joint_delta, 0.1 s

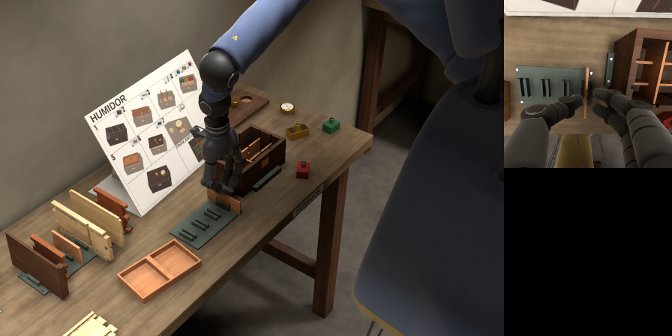R joints 114 8 -121 110 -61 14 -89, 655 59 85, 1 -8 -100, 12 -99 8, 16, tips 0 -20 176, 15 18 178, -15 19 178. Torso joints 692. Base. Camera -328 948 1175, 55 -56 -62, -71 -70 0

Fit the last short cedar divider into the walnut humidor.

R483496492495506483499501t500500500i500500500m500499500 B500500500
